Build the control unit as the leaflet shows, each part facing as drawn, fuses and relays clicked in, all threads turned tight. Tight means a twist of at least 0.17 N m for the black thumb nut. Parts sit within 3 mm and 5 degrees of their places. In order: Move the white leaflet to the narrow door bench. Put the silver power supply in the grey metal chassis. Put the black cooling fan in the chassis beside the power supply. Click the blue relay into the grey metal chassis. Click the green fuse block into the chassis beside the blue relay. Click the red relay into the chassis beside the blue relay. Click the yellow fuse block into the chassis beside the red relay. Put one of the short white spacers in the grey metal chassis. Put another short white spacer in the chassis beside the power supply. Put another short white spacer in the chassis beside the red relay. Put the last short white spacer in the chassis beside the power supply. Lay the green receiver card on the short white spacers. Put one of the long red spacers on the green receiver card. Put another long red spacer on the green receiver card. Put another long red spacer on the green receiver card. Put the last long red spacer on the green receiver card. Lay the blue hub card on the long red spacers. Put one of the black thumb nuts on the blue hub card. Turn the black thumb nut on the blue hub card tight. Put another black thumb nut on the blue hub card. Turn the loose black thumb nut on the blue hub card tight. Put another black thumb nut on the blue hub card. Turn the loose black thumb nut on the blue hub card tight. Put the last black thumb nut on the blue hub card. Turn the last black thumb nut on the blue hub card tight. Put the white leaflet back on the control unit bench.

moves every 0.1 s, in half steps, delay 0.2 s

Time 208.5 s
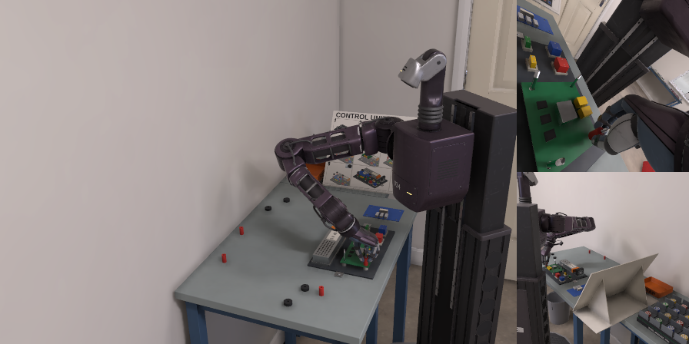C524 R568732612502600498600499508006t512529604i519549605m506547605r491536547l482535543e517668664

Rt500496500i500504500m501504500
Rt500491500i500510500m500511500r500500501l500500501
Rt501491500i500510500m500512500r500499503
Rt501494500i500506500m499508500l500498504
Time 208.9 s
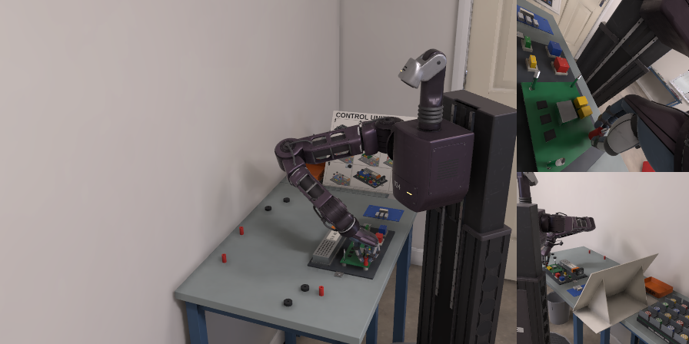C524 R568732612502600498600499508011t512527605i520551605m506549605r491536547l482535543e517668664

Rm499502500r500499505l500499503
Rl501498503
Rr500500503l501499502
Rl501499502
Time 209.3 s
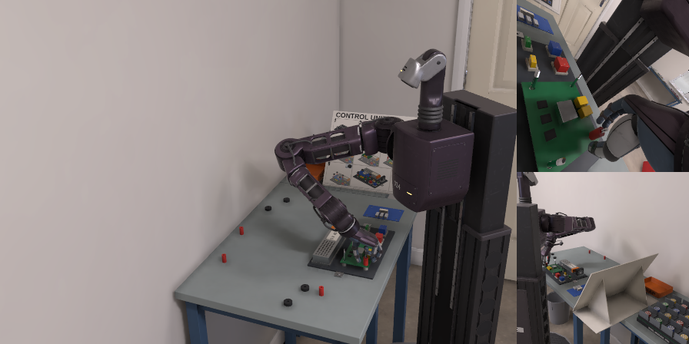C524 R567732612502600498600499508028t513519605i520559605m505560605r492535551l481533546e517668664

Rt500501500r500500502
R500490500l500500501
R501470498
R489452489500504500500l500501501
R465440470502514501500r500499501e493454502
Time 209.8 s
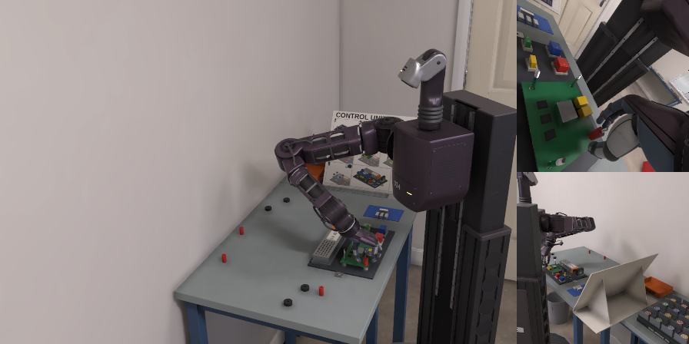C524 R567732612502600498600499508028t513519605i520559605m505559605r492534554l482532549e516667664

R437446450502526501500
R411468430502538501500
R397492422502544501500
R394506419502546501500e499502475
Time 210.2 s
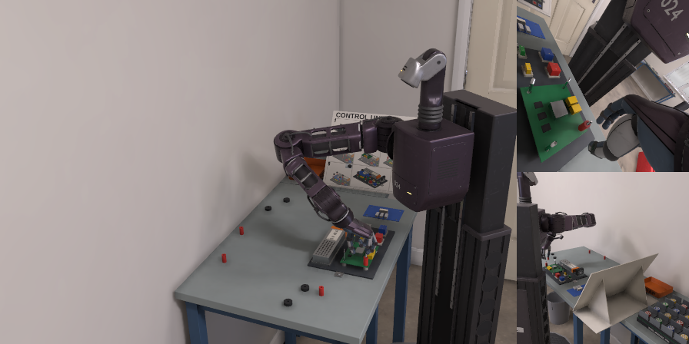C524 R561721607501600498600499499028t513519605i520559605m505559605r492534555l482533550e515660664

R404514426501542502500
R420520437501534502500
R440526453501526502500
R462530471499516502500
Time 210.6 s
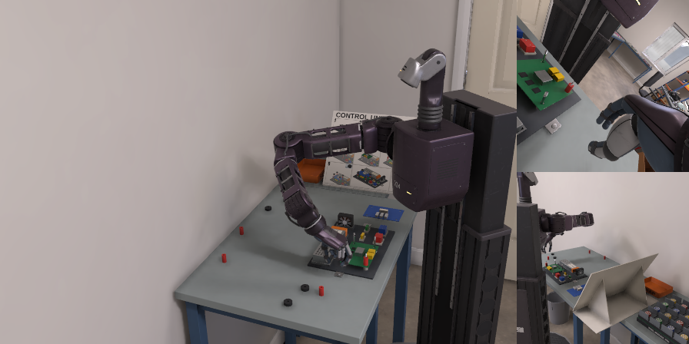C524 R540721592501600500595499470028t513519605i520559605m505559605r492533556l482533550e515660659

R481526485499508502500
R495516495499504502500
hold
hold
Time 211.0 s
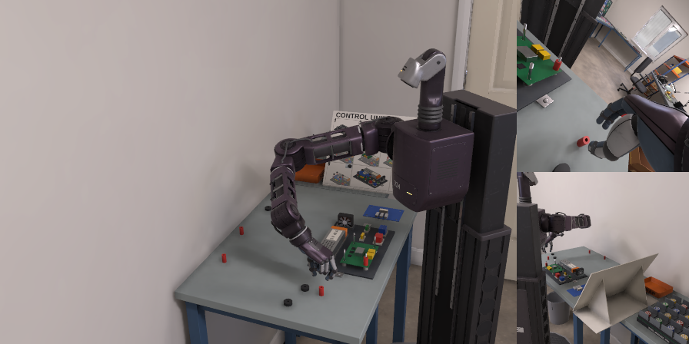C524 R531726585501600500591499458028t513519605i520559605m505559605r492533556l482533550e516665655

hold
R502510499
R502522499
R502538499e504516495
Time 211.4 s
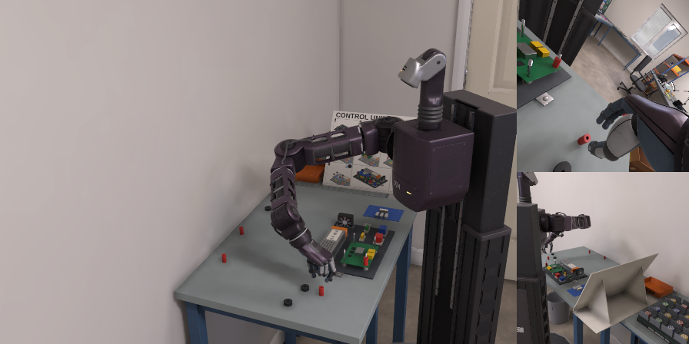C524 R531727585500600500590500457028t513519605i520559605m505559605r492533556l482533550e516665655

R502546499
R502540499
R502528499
R502514501
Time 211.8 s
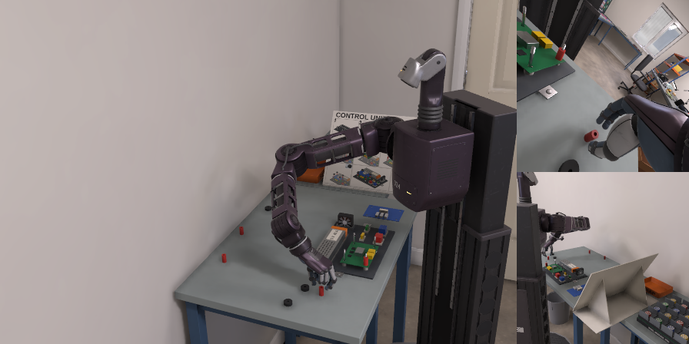C524 R531735585500600500590500457028t513519605i520559605m505559605r492533556l482533550e517668654

hold
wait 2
Rt500506500i500494500m500495500
hold
Rt500506500i500494500m500495500
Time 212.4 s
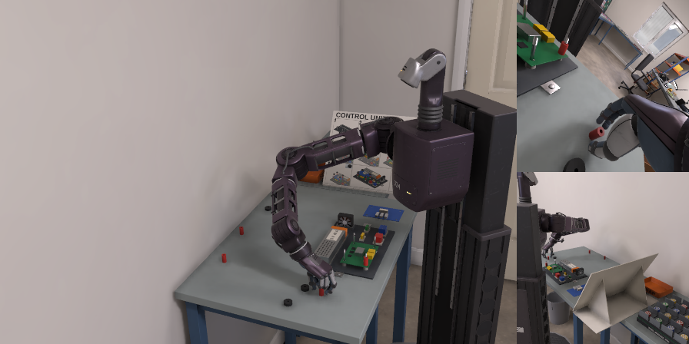C524 R531738585500600500590500457028t513519605i520559605m505559605r492533556l482533550e517671653

Rt500505500i500494500m500495500
Rt500505500i500494500m500495500
Rt500505500i500494500m500495500
Rt500505500i500494500m500495500
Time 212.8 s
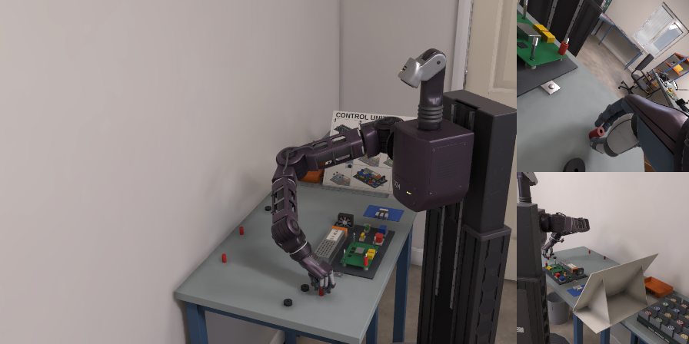C524 R531738585500600500590500457014t513526605i520552606m505553605r492533556l482533550e517671653

Rt500500499i500499499m500495500
R502500499t500504499i499496499m500499500
Rt501509497i499495498m500499498r500501499l500500499
Rt501512497i499494498m500498498r500500497l500500498
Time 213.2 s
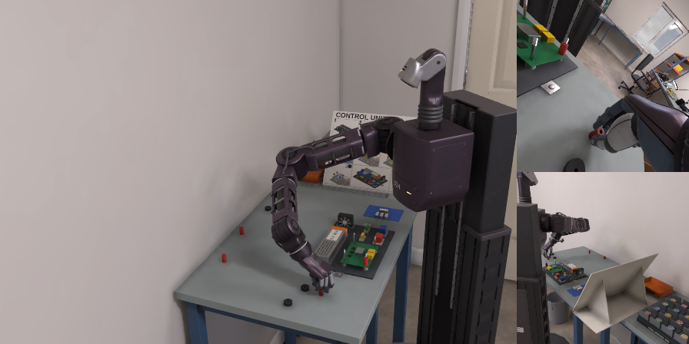C524 R531737585500600500590500457007t513528605i520548606m505548606r492533556l482533550e517670653

Rl501500498
R502490499r500500498l501500498
R504474501m500496498r500500498l501500498
R516452519r500500498l500500498
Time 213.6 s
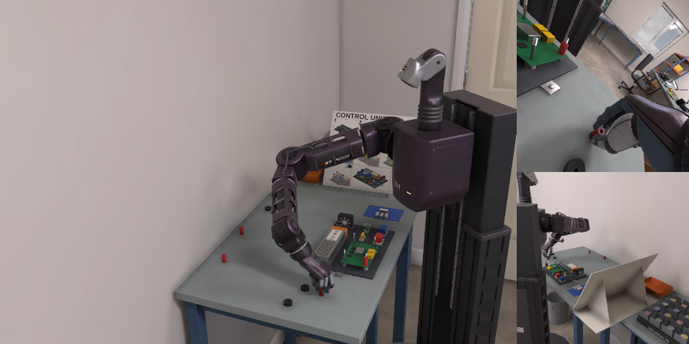C524 R531738585500600500590500457006t512530605i521547606m505549605r492534553l482533548e517671653

R533436546i498494498r500500498l500500498e491454556
R550430574t502510497r500500498l500500498e494444581
R560432591r500500498
R567440597r500501498l500501498
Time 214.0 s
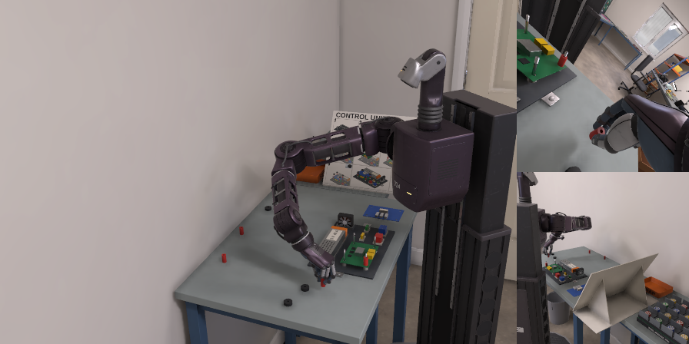C524 R534730589500600500590500457006t512530605i521547606m505549605r492533551l482533546e516665659

R565450595
R560466585
R550484574e524488571
R536504551i499493498r500501499l500501499e518498547
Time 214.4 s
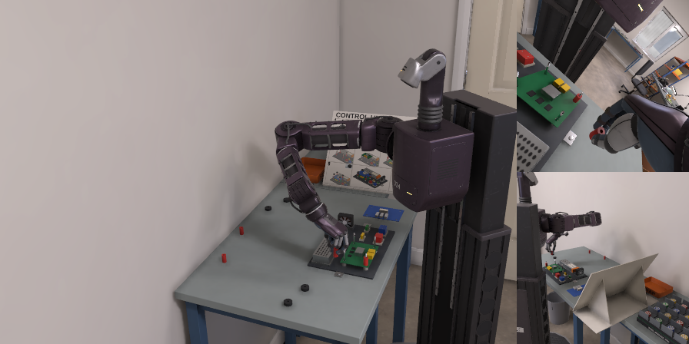C524 R546718607499600499590501457006t512530605i520548606m505549605r492534549l482534544e518656678

R520520524e509508521
R509524506e502510501
Re501508498
Rr499501499
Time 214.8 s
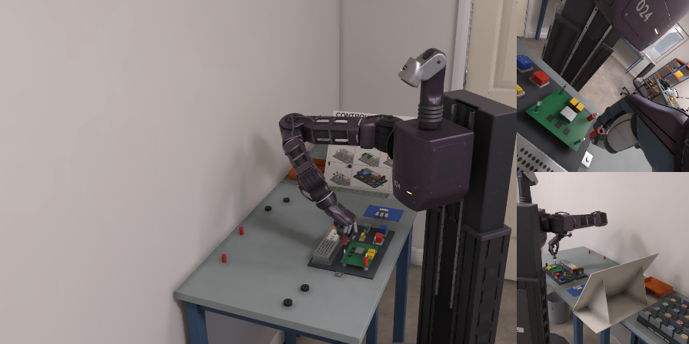C524 R553717619500600500590500457005t512530605i521547606m505549605r492535548l482535543e521656688

hold
hold
R501500498
hold
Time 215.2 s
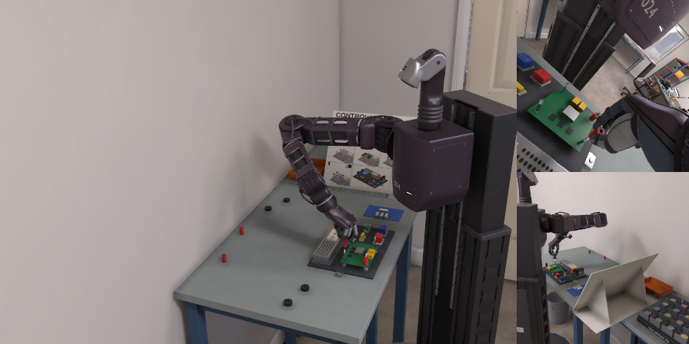C524 R553719619500600500590500457005t512530605i521547606m505548605r491536547l482535543e521656688

hold
Rt503511497
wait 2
R502502499
R501504498502500499500
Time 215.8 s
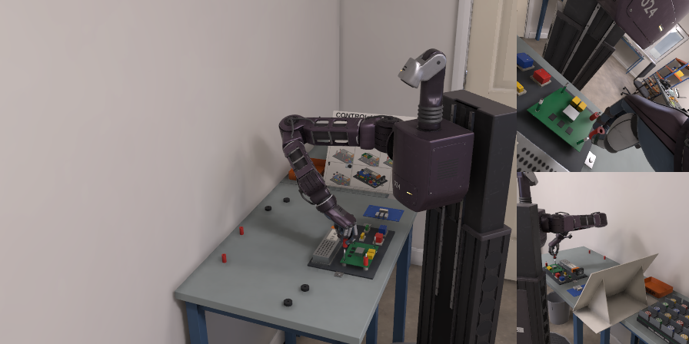C524 R553719619500600500590500457005t513530605i521547606m505548605r491536547l482535543e521657688

R498508499505500495500
R498512499506500493500
R500514500505500495500
R500512500503500497500
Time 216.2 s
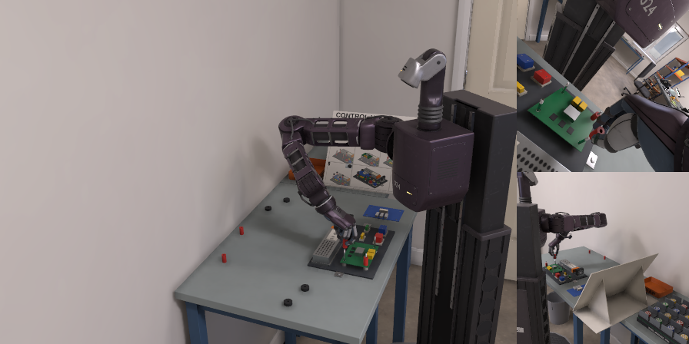C524 R553720619502600502590499457005t513530605i521547606m505548605r491536547l482535543e521657688

R501510498
R501508498
hold
hold
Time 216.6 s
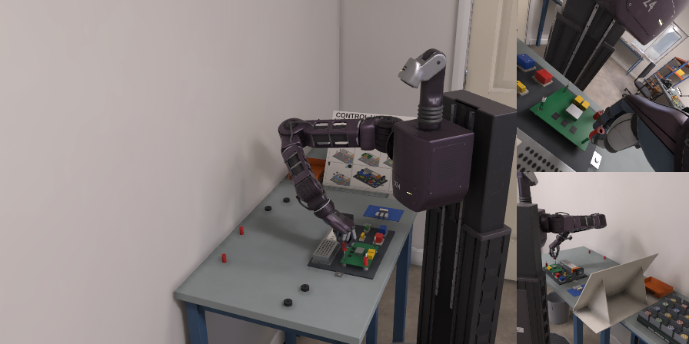C524 R552723619504600504590498457005t513530605i521547606m505548605r491536547l482535543e520659687

hold
R502502499
R502506499
R502510501
R502512501
R501512498
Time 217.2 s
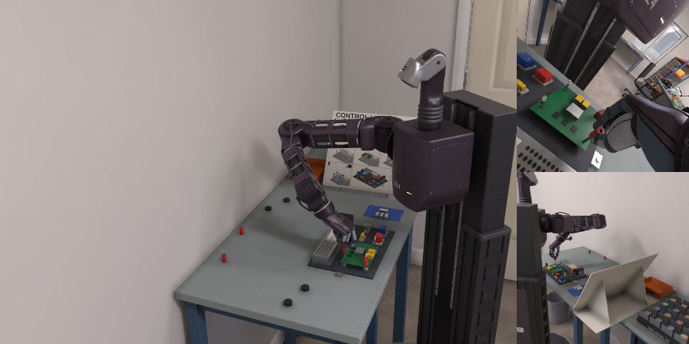C524 R552724619504600504590498457005t513530605i521547606m505548605r491536547l482535543e520660686

R501508498
R501504498
hold
R502500499
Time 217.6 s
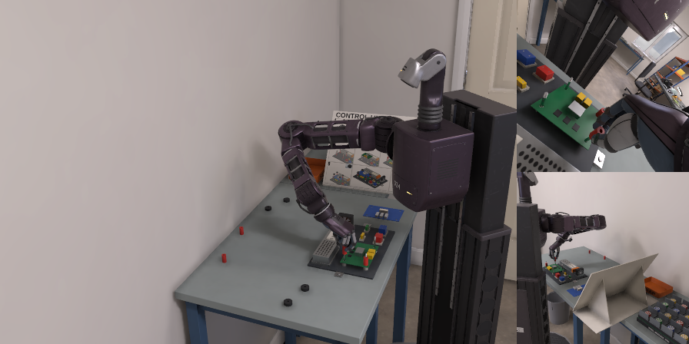C524 R552726619504600504590498457005t513530605i521547606m505548605r491536547l482535543e521661686

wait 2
R502506499
R502512499
R501522498
R501528498
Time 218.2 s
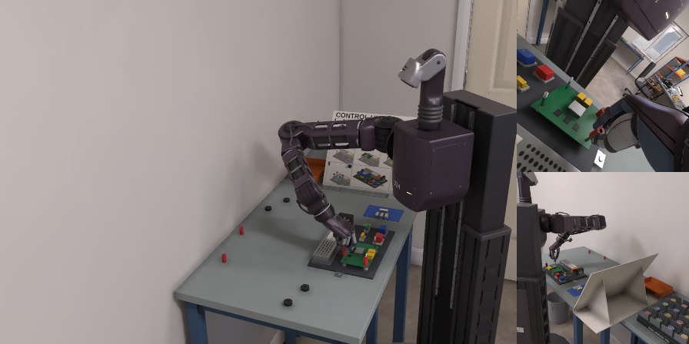C524 R552726619504600504590498457005t513530605i521547606m505548605r491536547l482535543e521661686

R502526499i498492497m500497499
R502518499
hold
R502502501
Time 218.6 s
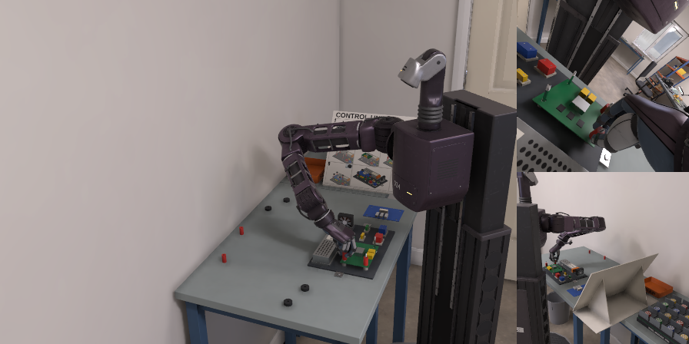C524 R552731619504600504590498457005t513530605i521547606m505549605r491536547l482535543e521664685

hold
hold
hold
Rt502508497i498495498m500497499
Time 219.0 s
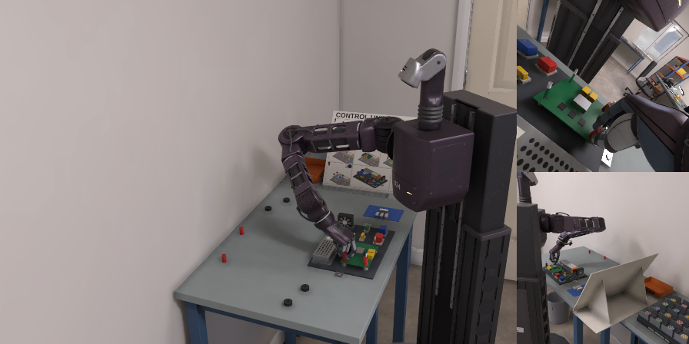C524 R552732619504600504590498457005t513530605i521547606m506549605r491536547l482535543e521665685

Rt501503499i499498499m500499499
Rt500499500i500501500m500501500
Rt500497500i500503500m500504500
Rt500495500i500505500m500505500
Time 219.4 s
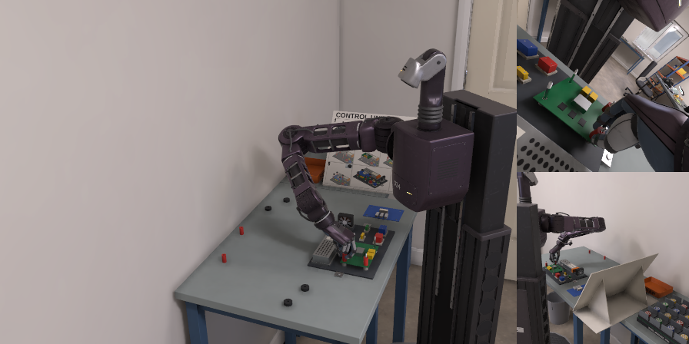C524 R552732619504600504590498457006t513529605i521547606m506549605r491536547l482535543e521665685

Rt500488499i500514499m500513500r500499504l500499503
Rt500491499i499511499m500508500r500499503
Rt500495499i499506499r500499506l501498505
Rt500499500r500500503l500500503
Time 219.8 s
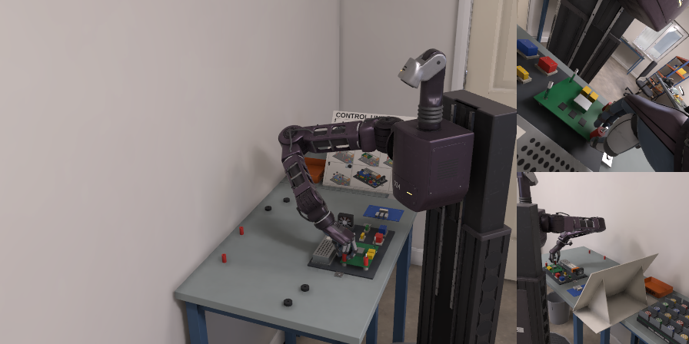C524 R552732619504600504590498457019t513524605i521554606m506555605r491536548l482535543e521665685

Rr500500503l500500502
Rl500500501
Rt500501500r500500502l500500501
R501496498e499494498
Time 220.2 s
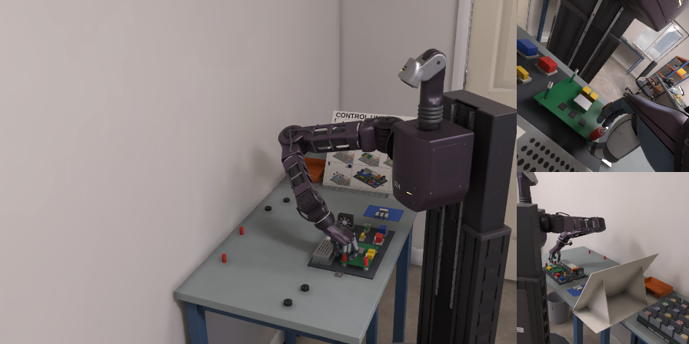C524 R552732619504600504590498457029t513518604i520560605m506560605r491535553l481534548e521665685

R501480498l501500501e498484499
R498458499500502500500r500499501e500472508
R476436504499514502500
R448428509499530502500
R411444513499546502500l500499501
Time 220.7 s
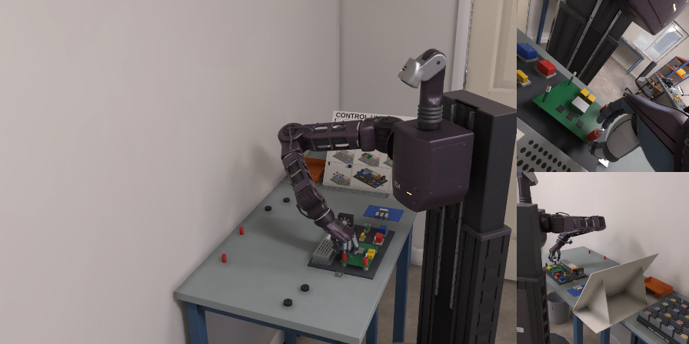C524 R552728619504600504590498457029t513519604i520560605m506560605r491534555l482534549e520662686

R386472516500558500500
R368492520500570500500e527490547
R366500521499576502500
R368502520501580504500
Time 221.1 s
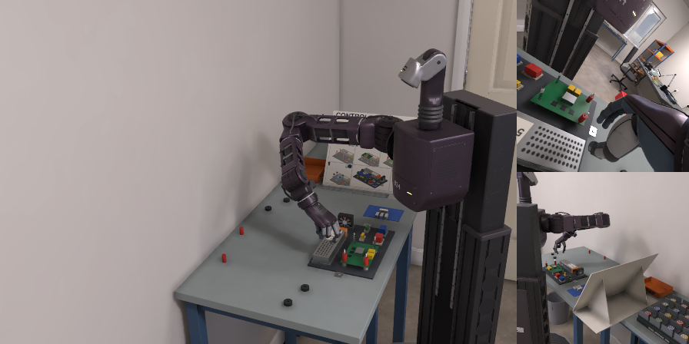C524 R537718621504600502575498433029t513519604i520560605m506560605r491534556l482533550e525656696

R368504520501582504500
R370504520501584504500e506492510
R370504520501584504500
R368502520501582504500
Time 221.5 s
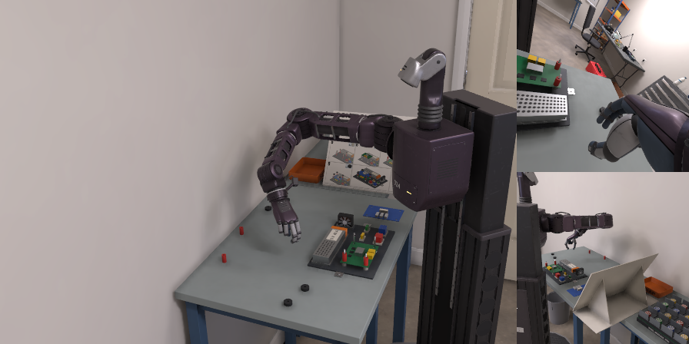C524 R510718626504600500530499405028t513519604i520560605m506560605r491534556l482533550e529655702

R369504518501580504500
R371508517503574505500
R379514517503566505500e471494455
R397522513503552503500e474498451
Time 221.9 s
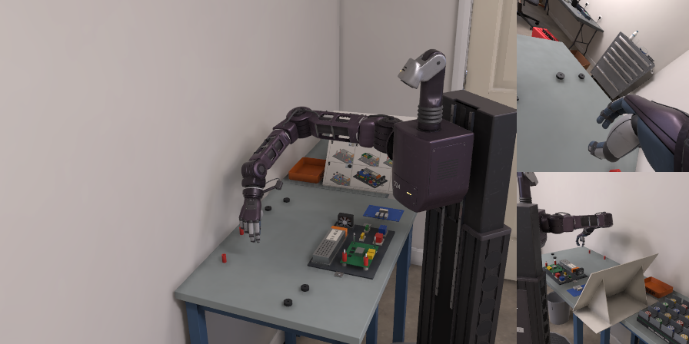C524 R484719630502600499475499403028t513519604i520560605m506560605r491534556l482533550e527654701

R420530511501540502500
R453534506501526502500
R477530502501516502500
R494518498
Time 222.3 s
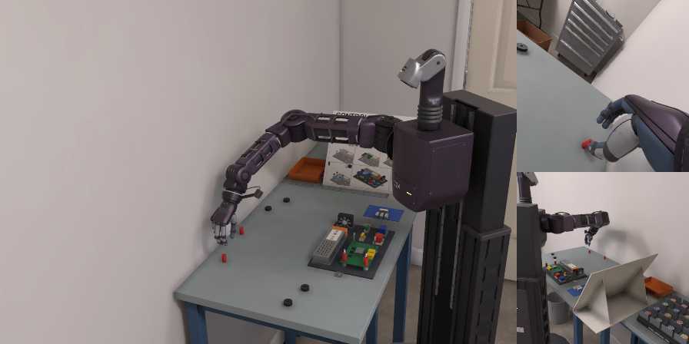C524 R463723633501600499441500419028t513519604i520560605m506560605r491534556l482533550e523654692

hold
hold
hold
R502510499
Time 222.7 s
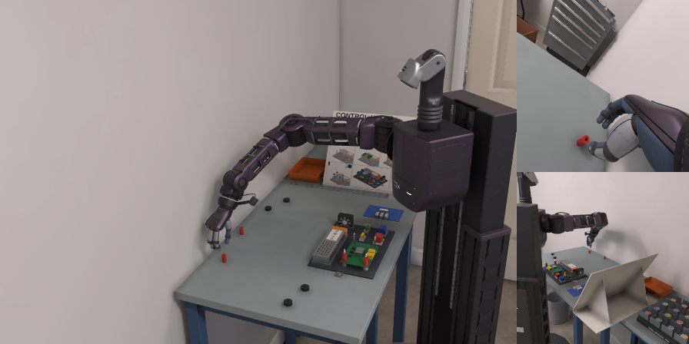C524 R459727633500600500435500424028t513519604i520560605m506560605r491534556l482532550e521656689

R504522499
R504538501
R504546501
R504542499
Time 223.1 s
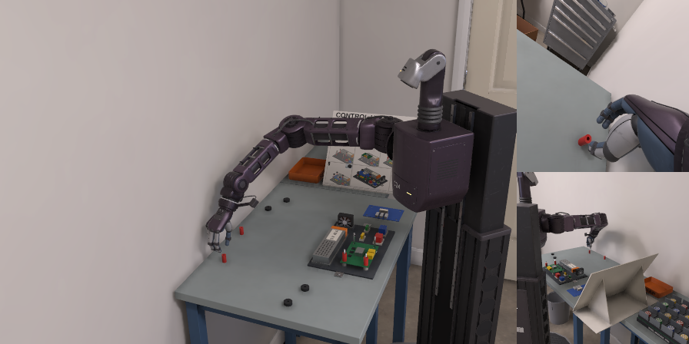C524 R460729633500600500435500424028t513519604i520560605m506560605r491534556l482532550e521658689

R502528499
R502512499
hold
hold
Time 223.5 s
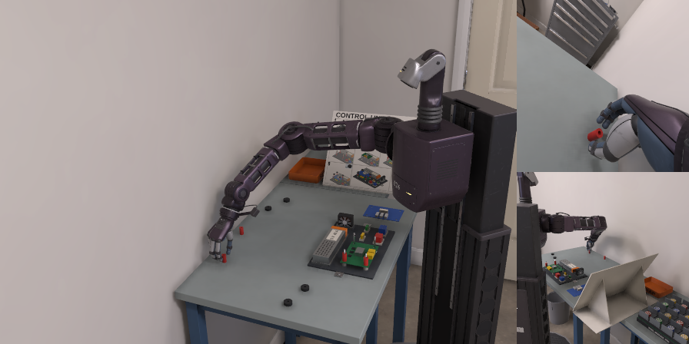C524 R460737634500600500436500424028t513519604i520560605m506560605r491534556l482532550e521663687

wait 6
Rt500504500i500496500m500496500
hold
Rt500504500m500496500
Rt500504500i500496500m500495500
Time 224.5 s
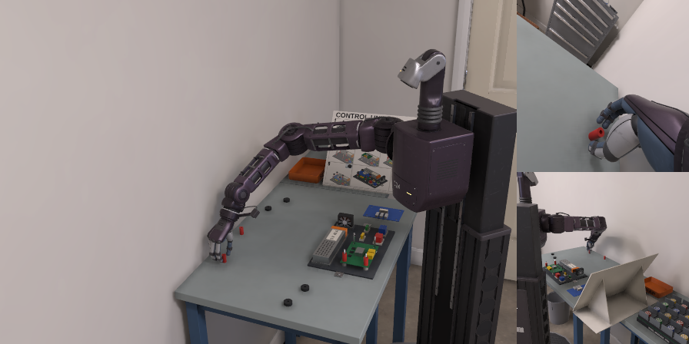C524 R460738634500600500435500424027t513520604i520559605m506559605r491534556l482532550e521663687

hold
Rt500503500i500496500m500495500
Rt500503500i500496500m500495500
Rt500504500i500496500m500495500
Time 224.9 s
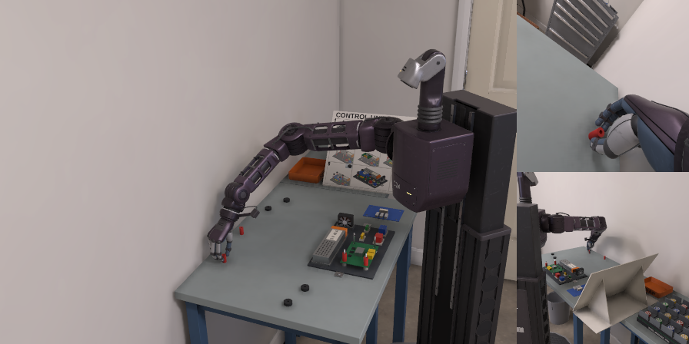C524 R460738634500600500435500424016t513525604i520554605m506553605r491534556l482532550e521663687

Ri500496500m500495500
Rt499499500i500496500m499500500
Ri500496500
Rt500502499i499500500m500498499
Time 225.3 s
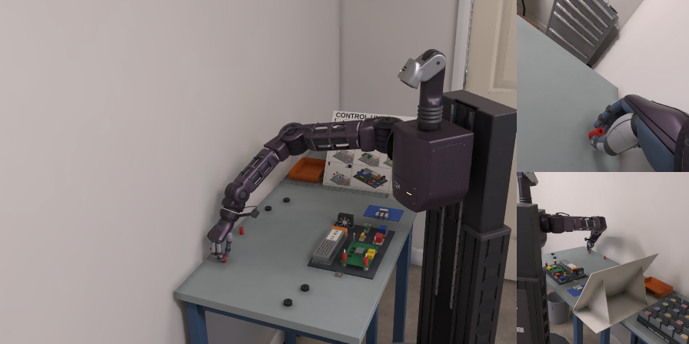C524 R460737634500600500435500424009t513527605i520550605m506549606r491534556l482532550e521663687

Rt501508498i499499499m500496498r500500499l500500499
Ri499500499m500496499r500500497l501500498
R504490499t501505499
R504474499500496500500t501505499i500498499l501500498
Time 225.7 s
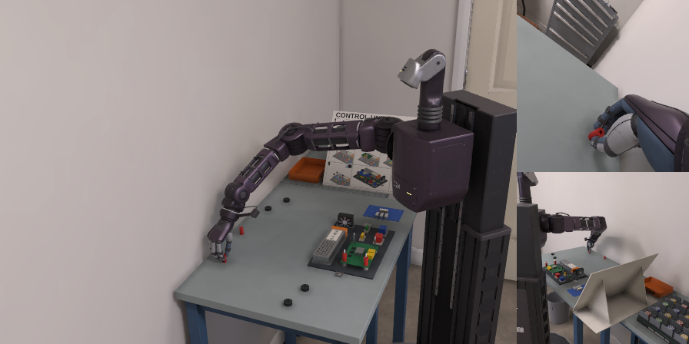C524 R460737634500600500435500424008t513527604i520548605m505548605r491534555l482533550e521663687

R521456498500482500500i500497499r500500498l500500498
R554444494500464500500t500506498m500496498r500500498e518474542
R585444492500446500500r500500498l500501498e526474555
R603454493500432500500t500507498i499497499r500501498e526486551
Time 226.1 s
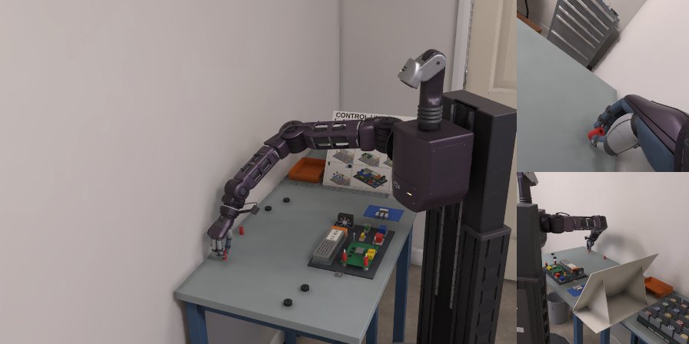C524 R461733634500600500439500421007t513528604i520549605m505547605r491534552l482533547e522661689

R608464492500424500500t500508498i499496499m500496498l501501498e524496542
R606474492500422500500r500501498e520502532
R604478491501422498500t501508498l500501498e513502520
R604480491501422498500r500501498e510500515
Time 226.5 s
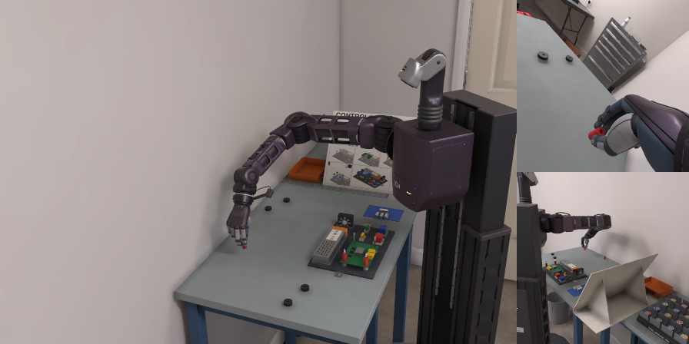C524 R479724633500600500477500403007t513529604i520548605m505547605r492534550l482534545e527657699

R604478491501422498500e508498510
R608478490501422498500e501496502
R611478489501424498500e500496500
R613480489501430498500e499496498
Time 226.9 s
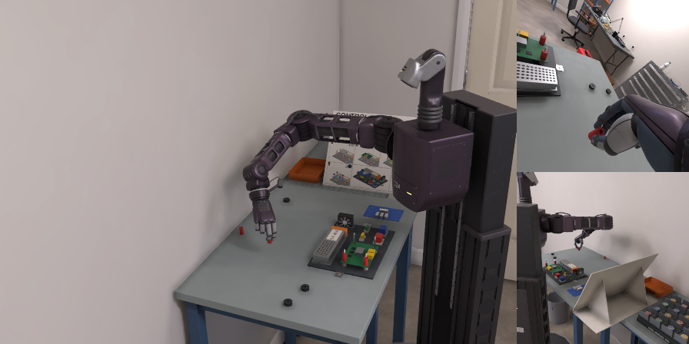C524 R499720631499600500529501404006t513529604i520548605m506547605r492535548l482535543e529657702

R596482491501444498500m499495498r500501499e498492499
R572486495501462498500
R544492498501480498500
hold
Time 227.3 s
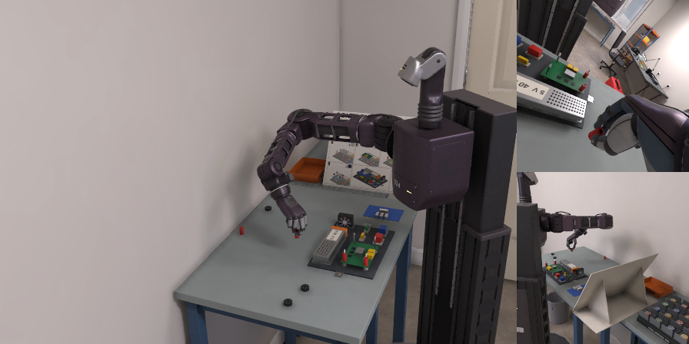C524 R520716630499600500569501427006t513529604i520548605m505547605r492535548l482535543e529656702

R507498498
R503500497500498500500
hold
hold
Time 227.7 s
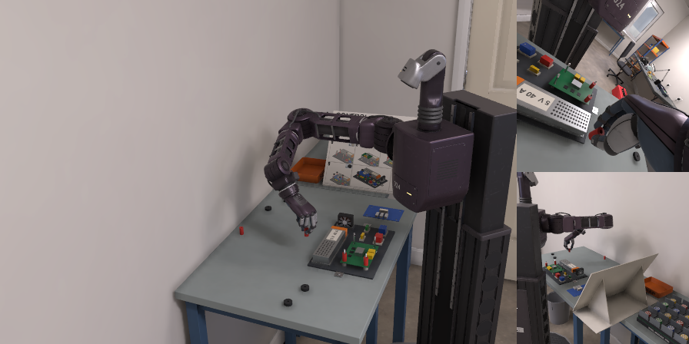C524 R525715630500600500575500434006t513529604i520548605m505547605r492536547l482535543e529656702

hold
hold
B498501495
B493506482
B486512465
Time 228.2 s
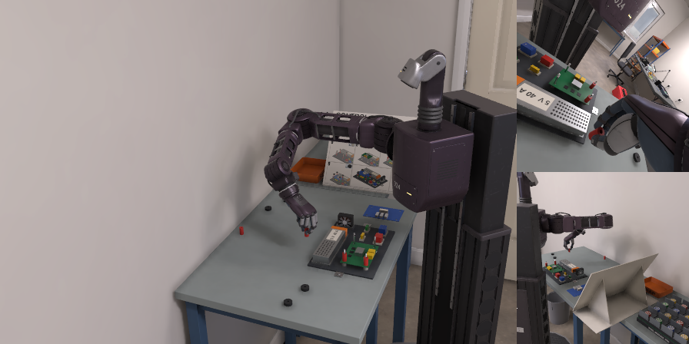C524 R525715629500600500575500434006t513529604i520548605m505547605r492536547l482535543e528656702

B479517449
B475520440
B476521440
B478519446
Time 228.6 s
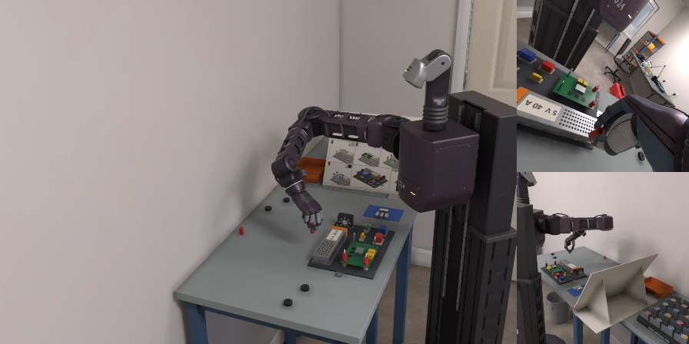C524 R532715636500600500569500427006t513529604i520548605m505547605r492536547l482535543e542656708

B484513459
B491507477
hold
hold
